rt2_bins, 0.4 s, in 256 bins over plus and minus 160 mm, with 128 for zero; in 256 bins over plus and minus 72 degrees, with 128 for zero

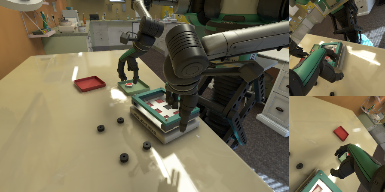R 483 -155 133, 1 6 -100, 23 -97 -5, 48, tips 15 15 124, 23 78 125, 6 79 125, -10 40 66, -22 39 60. L 500 156 129, 1 1 -100, 78 63 1, 49, tips 15 -15 124, 24 -79 126, 6 -79 125, -10 -40 66, -22 -39 59. Base. Camera 780 372 380, -51 -72 -47, -82 58 1

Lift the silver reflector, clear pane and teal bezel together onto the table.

0 107 129 123 153 133 112 127 128 128 128 128 128 128 128 128 128 128 128 128 128 128 128 109 136 131 127 128 46 126 128 128 128 128 128 128 128 128 128 128 128 128 128 128 128 128 128 128
